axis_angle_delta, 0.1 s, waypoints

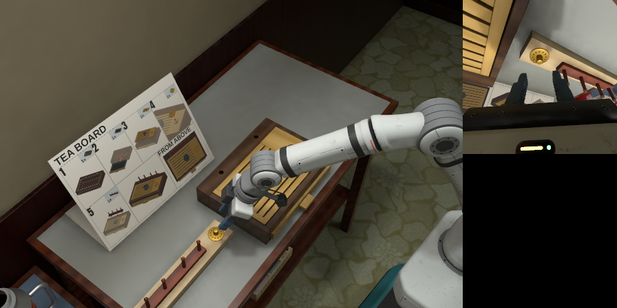R 560 441 109, 33 29 -90, -66 75 0, 40. Base. Camera 39 957 1224, 45 -47 -76, -73 -68 -1

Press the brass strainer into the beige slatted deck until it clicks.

position: 0.1 -0.1 0.0; gripper: 3.7
base: -0.1 0.0 0.0
